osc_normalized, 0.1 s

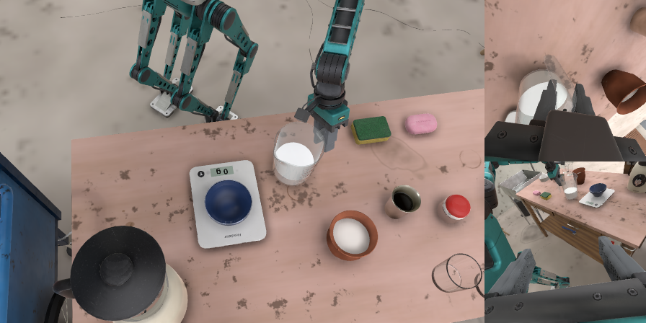R 356 -88 359, -9 89 -45, 99 5 -9, 94. L 287 687 124, 23 28 -93, 37 86 35, 26. Camera 837 778 1065, -37 -21 -90, -58 82 4

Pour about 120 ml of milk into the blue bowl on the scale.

[0.000, 0.000, 0.000, 0.000, 0.000, 0.000, -1.00, 0.083, 0.031, 0.027, 0.013, 0.043, -0.071, 1.00]
